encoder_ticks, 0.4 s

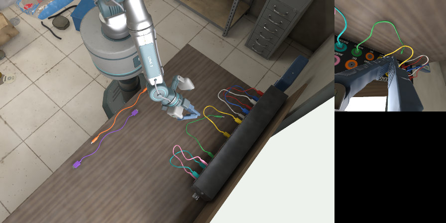R joints 34 38 118 -80 -34 44, 589 -211 116, 66 21 -72, -20 97 10, 0. Torso joints 258. Base. Camera 658 -609 1067, -18 34 -92, 87 50 1
2433,2477,3387,1135,1666,2552,0,258,0,0,2048

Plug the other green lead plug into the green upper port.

2411,2502,3396,1295,1704,2446,0,258,0,0,2048
